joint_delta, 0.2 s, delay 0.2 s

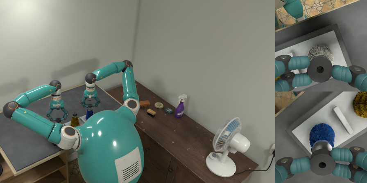R joints 130 63 -75 129 -61 88 -141, 319 -90 159, 2 -2 -100, 56 83 0, 23, tips 0 -21 129, 12 19 130, -12 20 131. L joints 123 68 -75 122 -52 99 148, 320 154 150, -25 11 -96, 41 91 0, 23, tips 0 21 129, 12 -22 131, -12 -18 130. Torso joints 431. Base. Camera -915 769 1323, 57 -61 -56, -67 -73 11

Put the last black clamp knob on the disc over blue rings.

R488496495511485490508485t500504498i500497499m500496498 L498500500500499499498485t500498499i500505498m500501500 B500500500
